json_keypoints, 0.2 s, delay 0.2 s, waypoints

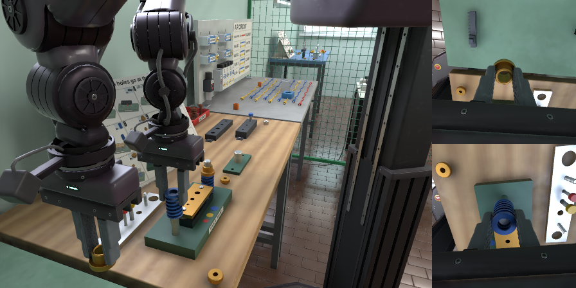R 408 74 114, 0 0 -100, 85 -52 0, 30. L 509 238 147, 0 0 -100, 85 -52 0, 23. Base. Camera 422 571 427, -17 -90 -39, -98 19 0
{"right": {"points": [408.2, 73.9, 234.3, 386.3, 86.9, 114.4, 429.3, 60.5, 114.3]}, "left": {"points": [509.2, 238.5, 266.9, 527.7, 226.9, 147.0, 491.1, 249.5, 146.9]}, "base": [0.0, 0.0, 0.000]}

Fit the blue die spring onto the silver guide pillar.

{"right": {"points": [407.9, 73.4, 190.3, 399.2, 79.1, 70.3, 416.4, 68.3, 70.3]}, "left": {"points": [510.0, 237.9, 266.8, 518.3, 232.7, 146.7, 501.2, 243.1, 146.8]}, "base": [0.4, -0.2, 0.000]}
